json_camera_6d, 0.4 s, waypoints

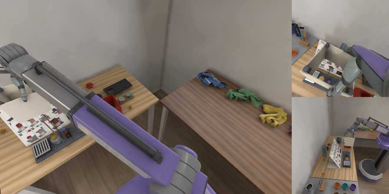R -541 -27 619, -18 81 56, -59 -55 60, 93, tips 14 -22 117, 22 109 115, 5 107 121, -12 115 114, -28 113 89. Base. Camera 894, 0 -66 -75
{"arm": {"position": [-0.541, -0.027, 0.619], "rotation": [-0.788, 0.221, -0.575, -0.588, -0.547, 0.596], "gripper": 0.093, "thumb": [0.014, -0.022, 0.117], "index": [0.022, 0.109, 0.115], "middle": [0.005, 0.107, 0.121], "ring": [-0.012, 0.115, 0.114], "little": [-0.028, 0.113, 0.089]}, "base": [0.000, 0.000, 0.000]}

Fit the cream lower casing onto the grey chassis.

{"arm": {"position": [-0.540, -0.014, 0.623], "rotation": [-0.756, 0.242, -0.608, -0.630, -0.520, 0.576], "gripper": 0.093, "thumb": [0.008, 0.002, 0.123], "index": [0.022, 0.095, 0.119], "middle": [0.005, 0.092, 0.123], "ring": [-0.012, 0.110, 0.116], "little": [-0.027, 0.108, 0.094]}, "base": [0.000, 0.000, 0.000]}
